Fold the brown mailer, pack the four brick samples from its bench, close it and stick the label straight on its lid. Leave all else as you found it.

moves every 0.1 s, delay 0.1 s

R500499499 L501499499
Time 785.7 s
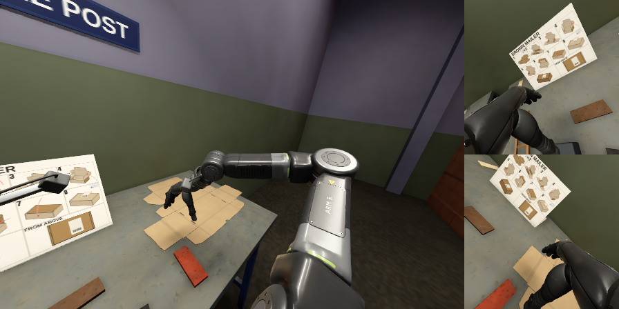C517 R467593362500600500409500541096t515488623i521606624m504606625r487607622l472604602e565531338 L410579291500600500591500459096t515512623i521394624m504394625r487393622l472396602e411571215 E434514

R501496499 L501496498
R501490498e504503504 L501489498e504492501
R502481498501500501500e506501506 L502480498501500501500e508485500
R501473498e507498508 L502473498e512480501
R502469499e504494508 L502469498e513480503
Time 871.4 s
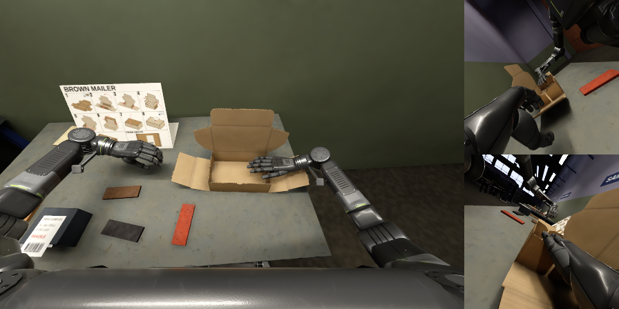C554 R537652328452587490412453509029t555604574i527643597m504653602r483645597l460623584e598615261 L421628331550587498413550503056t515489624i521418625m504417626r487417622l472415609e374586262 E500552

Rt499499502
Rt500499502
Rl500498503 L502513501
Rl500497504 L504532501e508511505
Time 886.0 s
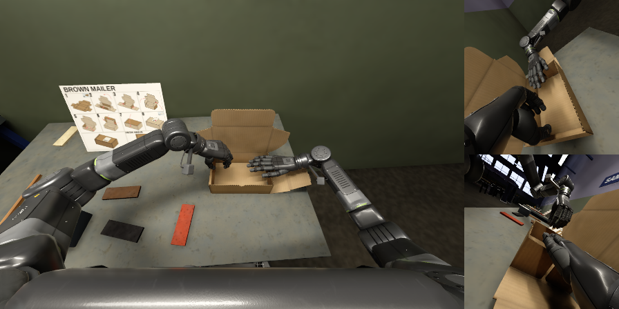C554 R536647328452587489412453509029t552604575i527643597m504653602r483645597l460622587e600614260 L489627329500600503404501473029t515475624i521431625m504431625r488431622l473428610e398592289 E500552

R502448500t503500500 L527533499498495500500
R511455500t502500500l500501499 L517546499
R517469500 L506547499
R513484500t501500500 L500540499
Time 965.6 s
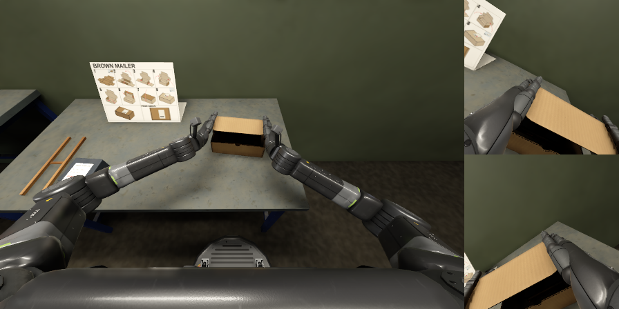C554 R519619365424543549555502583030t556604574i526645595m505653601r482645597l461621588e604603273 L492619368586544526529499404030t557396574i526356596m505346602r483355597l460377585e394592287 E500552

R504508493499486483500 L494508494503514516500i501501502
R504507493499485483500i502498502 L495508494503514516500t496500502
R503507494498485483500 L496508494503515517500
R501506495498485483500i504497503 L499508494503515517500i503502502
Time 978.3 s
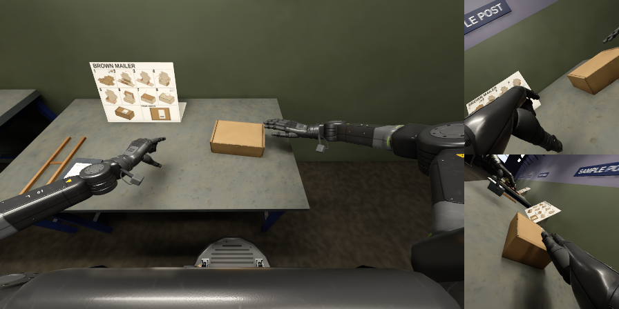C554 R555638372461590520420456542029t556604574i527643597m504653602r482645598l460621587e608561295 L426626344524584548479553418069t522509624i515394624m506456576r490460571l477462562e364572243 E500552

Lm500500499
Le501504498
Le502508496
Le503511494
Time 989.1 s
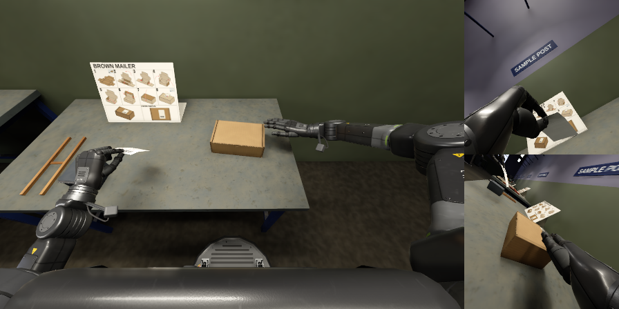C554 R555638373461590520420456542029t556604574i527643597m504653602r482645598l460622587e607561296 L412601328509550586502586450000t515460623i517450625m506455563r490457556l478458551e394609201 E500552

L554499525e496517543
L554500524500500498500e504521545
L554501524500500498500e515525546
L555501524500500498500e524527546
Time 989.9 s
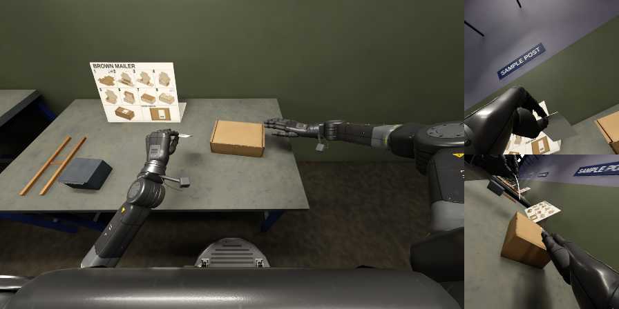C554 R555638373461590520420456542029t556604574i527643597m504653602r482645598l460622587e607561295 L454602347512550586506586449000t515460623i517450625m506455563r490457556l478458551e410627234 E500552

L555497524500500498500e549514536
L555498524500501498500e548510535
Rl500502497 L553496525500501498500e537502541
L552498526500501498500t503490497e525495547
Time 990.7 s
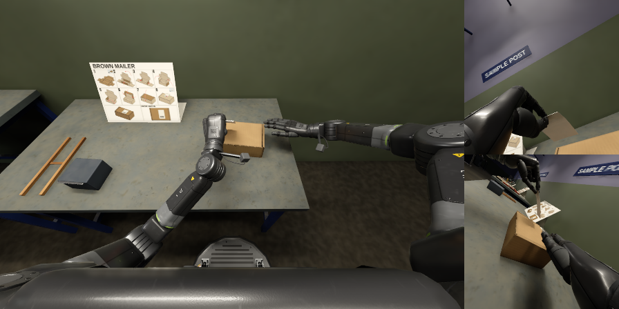C554 R555639373461590520420456542029t556604574i527643597m504653602r482645598l461622587e607561295 L496603367514549586510586449000t515460623i517450625m506455563r490457556l478458551e436626266 E500552

L531511512e527496512
L512504504
hold
hold
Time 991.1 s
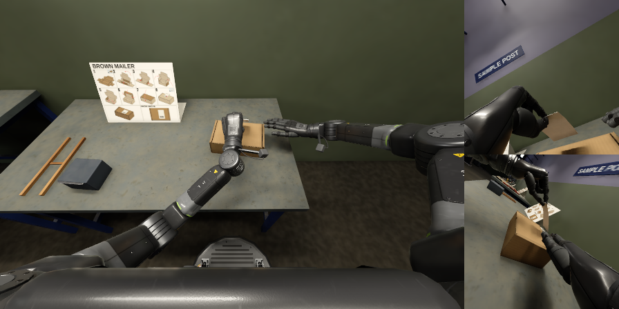C554 R555639373461590520420456542029t556604574i527643597m504653602r482645598l461622587e606561295 L506606372514549586510586449000t515460623i517450625m506455563r490457556l478458551e442625269 E500552

hold
hold
hold
L498499498
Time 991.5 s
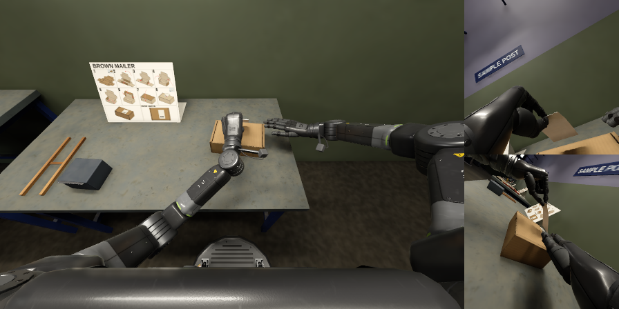C554 R555638373461590520420456542029t556604574i527643597m504653602r482645598l461622587e607561295 L506606372514549586510585449000t515460623i517450625m506455563r490457556l478458551e443625269 E500552

hold
hold
hold
R499499499
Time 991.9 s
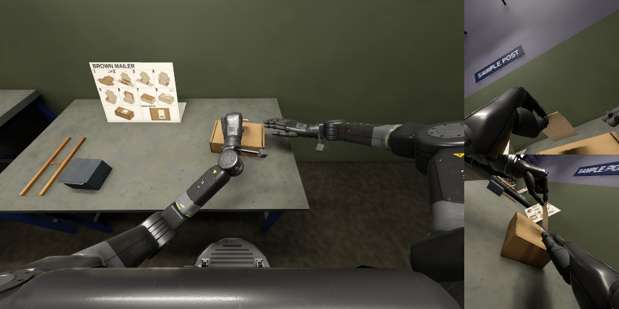C554 R555639373461590520420456542029t556604574i527643597m504653602r482645598l461622587e607561295 L506606372514549586510585449000t515460623i517450625m506455563r490457556l478458551e442625269 E500552

hold
L499507501
L500522506500500501500
L500533504
L499533496
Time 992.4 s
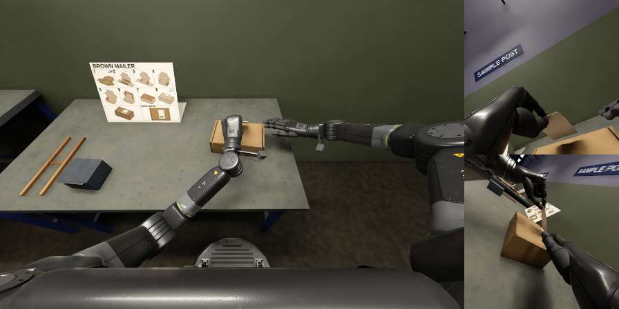C554 R555639373461590520420456542029t556604574i527643597m504653602r482645598l461622587e607561295 L506612374514550586509585449000t515460623i517450625m506455563r490457556l478458551e442625269 E500552

L498528488
L497522486
L498518489
L498517491
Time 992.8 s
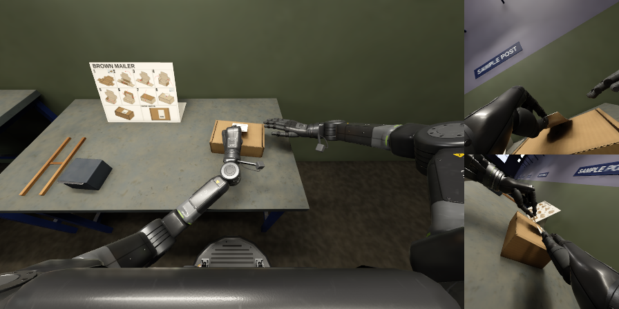C554 R555639373461590520420456542029t556604574i527643597m504653602r482645598l461622586e607561295 L505622370514550586509586449000t515460623i517450625m506455563r490457556l478458551e442627264 E500552

L499513494
L499507496
Rl499501498
L499499499
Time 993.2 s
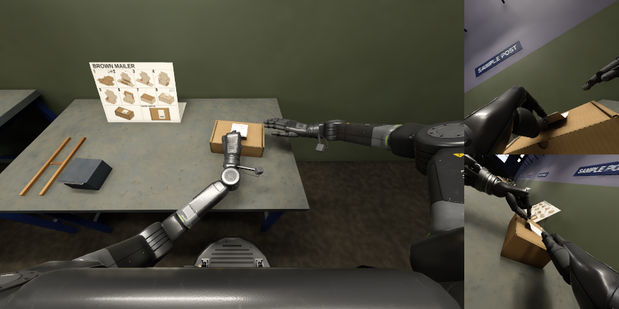C554 R555639373461590520420456542029t556604574i527643597m504653602r482645598l460622586e607561295 L505627368514550586509586449000t515460623i517450625m506455563r490457556l478458551e441628262 E500552

Rl499502497
Rl500502497
hold
L499498499
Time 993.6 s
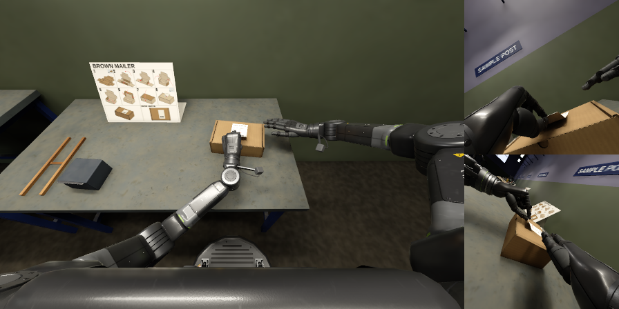C554 R555639373461590520420456542029t556604574i527643597m504653602r482645598l460621587e607561295 L505627368514550586509585449000t515460623i517450625m506455563r490457556l478458551e441628262 E500552

hold
hold
L499498499
hold
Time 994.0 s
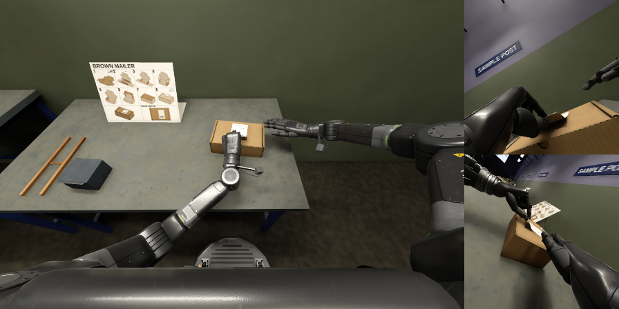C554 R555639373461590520420456542029t556604574i527643597m504653602r482645598l461621587e607561295 L505627368514550586509585449000t515460623i517450625m506455563r490457556l478458551e441628262 E500552

hold
R483501501
R467504503
R455506505
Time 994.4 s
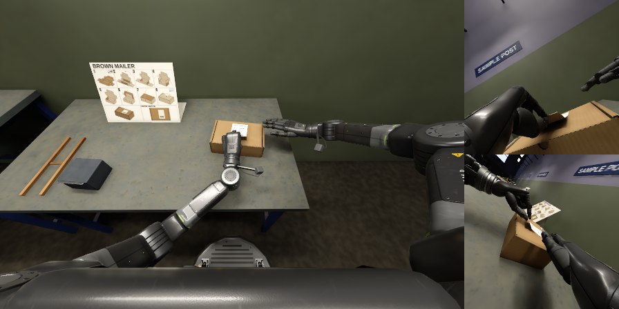C554 R549640374461590520420456542029t556604574i527643597m504653602r482645598l461621587e604562297 L505627368514550586509586449000t515460623i517450625m506455563r490457556l478458551e441628262 E500552

R457507505
R460511505
R465516503
R478517502
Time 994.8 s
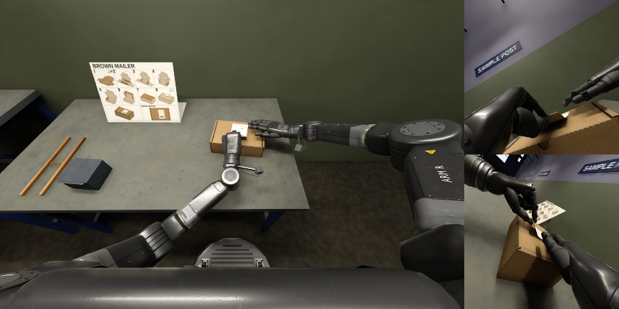C554 R534644376461590520420456542029t556604574i527643597m504653602r482645598l461621587e597566301 L505627368514550586509585449000t515460623i517450625m506455563r490457556l478458551e441628262 E500552

R490514500
R498509500
R499507499
R500505499i499499501l500501499
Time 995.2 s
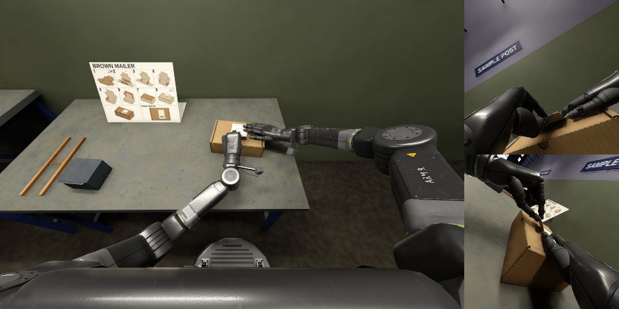C554 R532649376460590520421455541030t556604574i527644596m504654602r482646597l461622587e594570302 L505627368514550586509586449000t515460623i517450625m506455563r490457556l478458551e441628262 E500552

R500505499t499501500m501500500r500497503l499501498
Ri499499502
Rt499500500r500498502l499501498
R500504499t500500501m500499500r500500499
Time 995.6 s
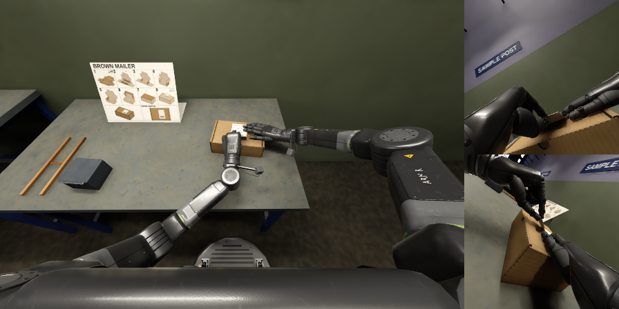C554 R532649377460589521421455541030t556604574i527645595m505654601r482645597l460622587e594571302 L505627368514550586509586449000t515460623i517450625m506455563r490457556l478458551e441628263 E500552

Ri500498503l500501497
Rm500499501l499501497
Ri500499501m500498502r499499501l499501496 Lt501495499i501506498
Ri500497503 L499499500t500499500i500501500
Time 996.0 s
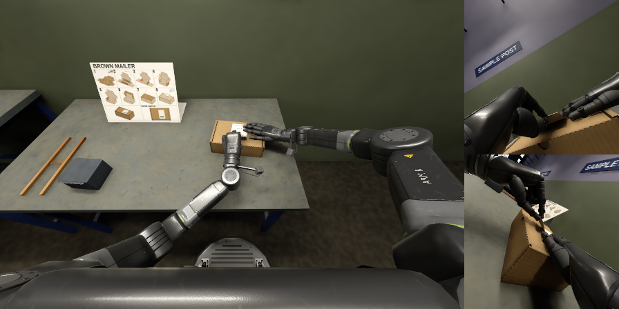C554 R532649377460589521421455541031t556604575i527645596m505654601r483645596l460622586e594571302 L505627368514550586509586449000t515460624i517450625m506455563r490457556l478458551e441628263 E500552

Rr500500501 L498499501t500501500i500499500
Rt500500499i500498502m499500501l500500501 Lt500502500i500498500
Ri500498502r500499501 L497499499i500497500e496499502
Rm499499502r500499501l501498503 L497499497t500501499i499495500
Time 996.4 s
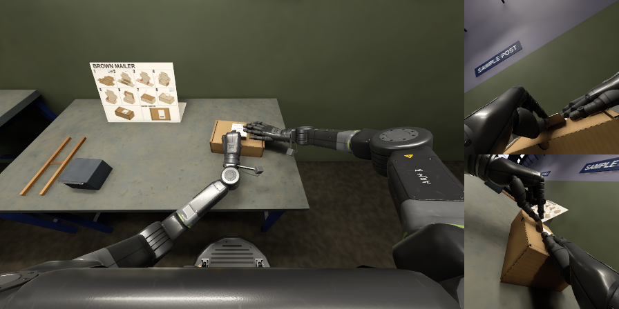C554 R532649377460589521421455541030t555604574i527643597m504654601r482646597l460623584e594571302 L505627369514550586509586449000t516464624i517451625m506455563r490457556l478458551e441628263 E500552

Rt501500500i500499500l500500501 L496499493t500508499i498483500m500501504r500500503l501502502
Rt502500500 L494498487t499509499i498485500m500501506r500501504l500501502
Ri499499500 L492495481t499507499i499490499m500500506r500502507l500501504
Rt499500500i498499499r500499501l500500499 L490492476t498503499m500500503l500501503
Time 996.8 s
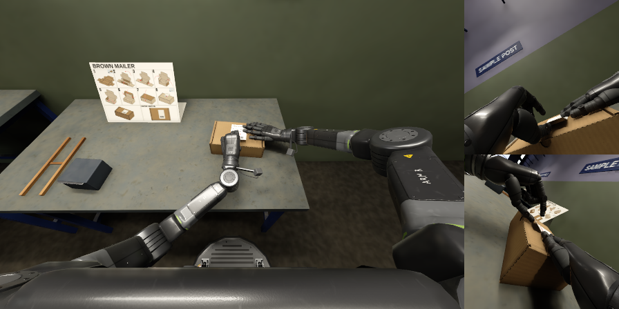C554 R531649376459589520421454541030t557604574i529643597m504654601r482645597l460623585e594571302 L504627365514550586509586449014t517475624i515437625m506456568r490459560l478459553e438629260 E500552

Rt499500501l500501498 L490492478m500500502r500500504l501502505
Rt498500501i498500498 L493494486t496498499m500500502r500500502
Ri498500498l501500500 Lt499496500m500500502r500500502l501501503
Ri499502497l500501499 Lt500495501m500500502
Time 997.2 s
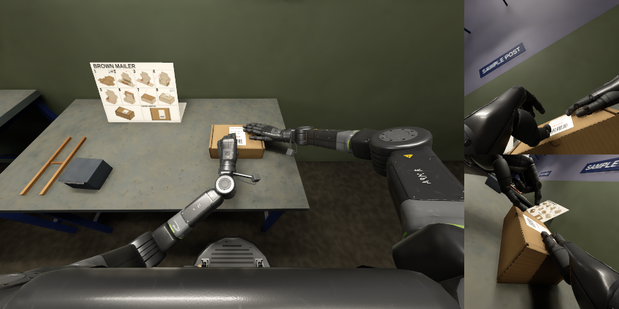C554 R532649377460589521421455541030t555604574i526644595m504654601r483645597l460622586e594571303 L501624360514550586509586449013t514474623i515436625m507456571r490459565l479461558e436630257 E500552

Ri500500502r499498502 Lm500500502r500500501l500500501
R501504499i501501501 Lm500500502l500500501
Ri501498503m500498502l499502497 Lm500500502
L500500500
